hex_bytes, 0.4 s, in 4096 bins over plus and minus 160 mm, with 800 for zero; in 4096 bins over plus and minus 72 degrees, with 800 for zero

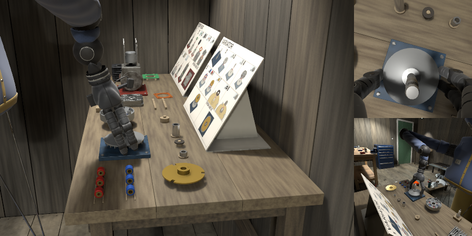R -153 418 999, 28 96 9, 34 -1 -94, 109, tips 0 -70 176, 15 61 178, -15 61 178. Base. Camera 456, 0 34 94, 100 0 0

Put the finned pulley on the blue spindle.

8008008008008008003108007DB802800862801800868802800800800
